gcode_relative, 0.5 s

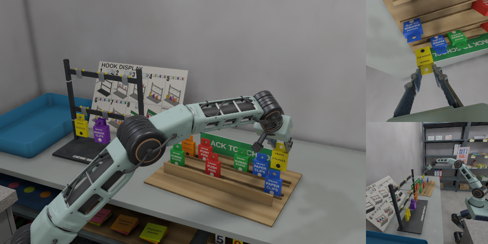R 708 -397 164, 69 -4 -72, 6 100 0, 34. Base. Camera -437 -622 780, 81 41 -43, 45 -89 -1

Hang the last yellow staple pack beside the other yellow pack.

G91 G1 X-42.6 Y91.4 Z43.8 A-0.6 B8.3 C0.5 S26.6
